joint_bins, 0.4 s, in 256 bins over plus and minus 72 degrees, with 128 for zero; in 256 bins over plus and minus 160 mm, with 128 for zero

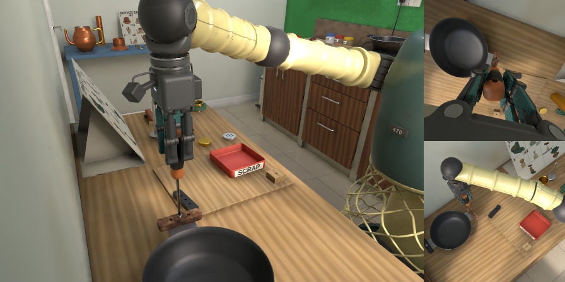R joints 104 1 96 41 94 106 40, 945 80 250, -1 -1 -100, 2 -100 1, 31. Torso joints 476. Base. Camera 1088 576 531, -36 -81 -46, -92 40 0

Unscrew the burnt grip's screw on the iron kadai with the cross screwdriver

126 128 132 129 125 129 57 0 129 128 128 128
